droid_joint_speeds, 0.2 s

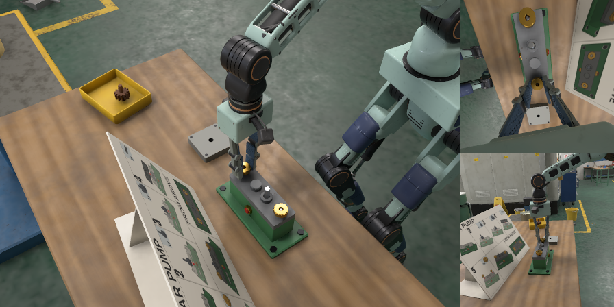R joints 6 45 22 71 -17 67 -87, 629 73 106, 0 -1 -100, 97 25 -1, 27. Torso joints 331. Camera 926 619 840, -29 -60 -75, -89 45 -1

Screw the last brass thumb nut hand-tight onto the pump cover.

[-0.28, -0.06, -0.47, -0.01, 0.35, -0.05, 1.96, 1.00, 0.000]
